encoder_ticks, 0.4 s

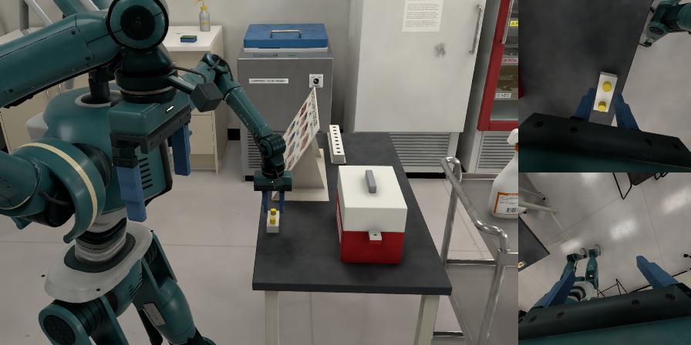R joints -6 133 37 92 -44 109 -153, 345 -335 571, 0 0 -100, 0 -100 0, 110. L joints 67 97 -106 121 -111 56 -46, 255 436 71, 1 1 -100, -97 -24 -1, 36. Torso joints 456. Base. Camera 645 -828 880, -29 84 -46, 95 31 -2
1976,3557,2467,3091,1552,3291,307,110,2813,3149,843,3425,787,2688,1527,36,456,0,0,2048

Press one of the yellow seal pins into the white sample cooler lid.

1976,3557,2467,3092,1552,3291,307,110,2812,3147,842,3424,785,2686,1530,36,456,0,0,2048
